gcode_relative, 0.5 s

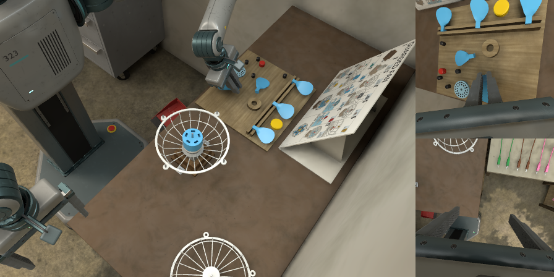R 508 -268 237, 0 0 -100, 0 -100 0, 128. L 487 422 44, 23 37 -90, 24 -92 -31, 11. Base. Camera 841 -210 952, -29 40 -87, 78 63 3

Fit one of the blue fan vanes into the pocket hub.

T2 G91 G1 X7.3 Y-82.2 Z65.3 A-5.9 B1.6 C1.5 S8.5
